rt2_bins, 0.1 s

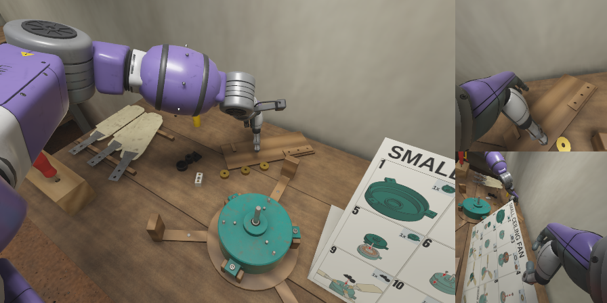R 463 -332 322, 0 0 -100, 61 79 0, 16, tips 17 25 106, 17 69 108, 6 44 74, -10 40 66. L 604 221 64, 8 -19 -98, -90 -43 1, 72, tips 15 12 123, 15 -106 124, 6 -43 74, -10 -40 66. Base. Head 32 47. Camera 161 43 490, 58 36 -73, 53 -85 0

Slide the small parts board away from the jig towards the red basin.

0 128 128 128 128 128 128 212 128 128 128 128 128 128 128 128 128 128 128 128 119 135 127 134 132 140 64 128 128 128 128 128 128 128 128 128 128 128 128 128 128 128 128 128
